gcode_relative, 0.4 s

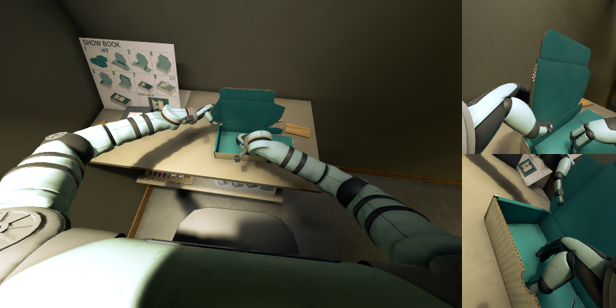R 454 -1 15, 0 0 -100, 90 43 0, 51, tips 12 8 105, 18 72 105, 4 70 105. L 533 87 107, -12 -83 -54, -95 26 -18, 31, tips 13 -19 103, 17 -65 105, 3 -61 105. Base. Head 6 56. Camera 107 10 602, 47 5 -88, 10 -100 -1

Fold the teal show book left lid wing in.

T1 G91 G1 X0.0 Y0.0 Z0.0 A0.0 B0.0 C0.0 S32.1
T1 M100 (thumb) 2.6 9.9 -2.0
T1 M100 (index) -1.7 -9.0 -0.3
T1 M100 (middle) -2.3 -8.5 -2.4
T2 G91 G1 X0.0 Y0.0 Z0.0 A0.0 B0.0 C0.0 S16.5
T2 M100 (thumb) -0.8 1.4 -0.3
